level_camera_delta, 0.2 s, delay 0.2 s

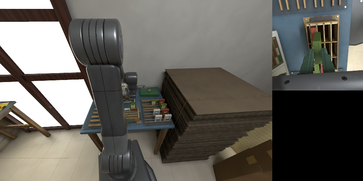R -27 531 502, 0 100 0, 8 0 -100, 15. Base. Camera 1530, 0 63 77, 100 0 0

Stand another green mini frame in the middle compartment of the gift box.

R453503485500500501493
